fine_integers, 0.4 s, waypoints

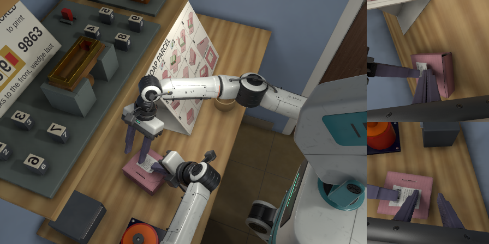R 625 48 63, 7 42 -90, 98 -18 -1, 50. L 538 57 67, 69 -13 -71, -70 12 -70, 0. Base. Camera 262 387 980, 26 -48 -84, -89 -46 -1
62487,4776,6293,-21587,-18029,-4818,4970,53783,5668,6661,-16234,19393,-8034,31,0,0,0

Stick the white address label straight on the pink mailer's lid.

62484,4793,5611,-21638,-18109,-4772,4989,53209,5755,7970,-16162,19357,-8028,1231,3,-2,-1
